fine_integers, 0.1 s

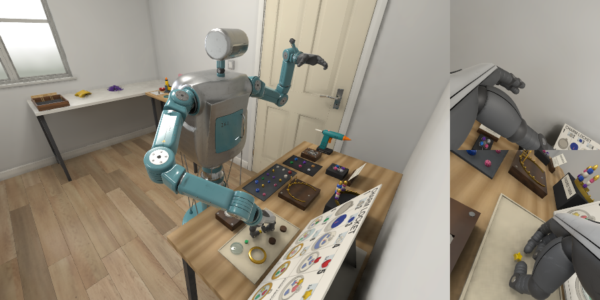R 534 -263 4, 0 0 -100, 35 94 0, 8, tips 17 30 106, 18 64 108, 6 43 74. L 354 347 497, 45 -86 -24, -89 -46 -2, 96, tips 15 12 123, 21 -106 124, 4 -106 125. Base. Camera 783 -726 636, -59 64 -49, 73 68 0
53356,-26252,377,5555,30896,-15,845,1747,3003,10646,1764,6377,10763,595,4320,7392,35354,34701,49745,17651,-10880,14027,9600,1514,1193,12311,2122,-10562,12426,410,-10615,12531,0,0,0

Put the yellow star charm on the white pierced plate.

53359,-26246,391,5553,30896,-16,118,1747,3495,10646,1763,5883,10763,575,4358,7369,35354,34702,49744,17651,-10880,14026,9600,1513,1192,12312,2122,-10561,12426,410,-10614,12531,0,0,0
